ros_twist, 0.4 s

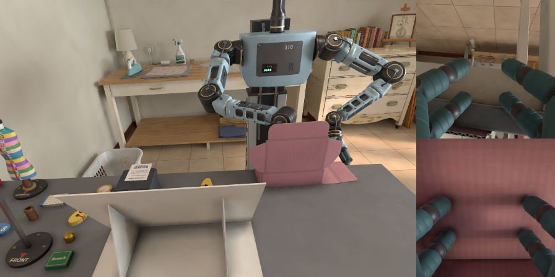R 498 -69 778, 0 0 -100, -2 100 0, 64, tips 19 -39 131, 19 41 131, -19 41 132, -19 -39 132. L 410 192 717, 75 -16 -64, 12 99 -11, 27, tips 18 22 131, 19 -21 131, -19 -22 131, -19 21 131. Base. Camera 1236 -294 1332, -88 -3 -47, 0 100 -6

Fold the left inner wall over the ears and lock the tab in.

right_twist: {linear: {x: -0.002, y: 0.000, z: -0.020}, angular: {x: -0.01, y: 0.26, z: 0.00}}
right_gripper: {position: 0.064}
right_thumb: {thumb_x: 0.000, thumb_y: -0.005, thumb_z: -0.001}
right_index: {index_x: 0.000, index_y: -0.002, index_z: 0.001}
right_middle: {middle_x: 0.000, middle_y: -0.004, middle_z: 0.000}
right_ring: {ring_x: 0.000, ring_y: -0.006, ring_z: -0.001}
left_twist: {linear: {x: 0.009, y: -0.035, z: 0.155}, angular: {x: -0.48, y: 0.31, z: -0.49}}
left_gripper: {position: 0.027}
left_thumb: {thumb_x: 0.000, thumb_y: 0.000, thumb_z: 0.000}
left_index: {index_x: 0.000, index_y: 0.000, index_z: 0.000}
left_middle: {middle_x: 0.000, middle_y: 0.000, middle_z: 0.000}
left_ring: {ring_x: 0.000, ring_y: 0.000, ring_z: 0.000}
cmd_vel: {linear: {x: 0.000, y: 0.000}, angular: {z: 0.000}}
